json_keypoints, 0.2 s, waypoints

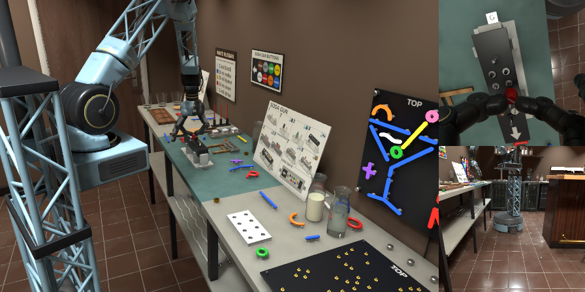R 632 274 1028, 0 -1 -100, -82 57 0, 8, tips 0 -17 158, 30 95 176, 0 14 160, -30 95 176. Base. Camera -241 -886 1554, 62 69 -37, 74 -67 0
{"arm": {"points": [632.2, 274.4, 1147.9, 643.3, 265.8, 1027.9, 620.6, 281.7, 1027.9], "thumb": [0.0, -17.3, 157.9], "index": [30.3, 94.9, 176.1], "middle": [0.0, 13.8, 159.9], "ring": [-30.3, 95.1, 176.3]}, "base": [0.0, 0.0, 0.000]}

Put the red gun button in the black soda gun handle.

{"arm": {"points": [639.0, 284.7, 1136.7, 647.5, 279.2, 1016.7, 631.2, 290.8, 1016.7], "thumb": [0.0, -14.8, 156.6], "index": [30.3, 94.6, 176.2], "middle": [0.0, 8.9, 157.8], "ring": [-30.3, 95.0, 175.6]}, "base": [-0.5, 0.0, 0.001]}
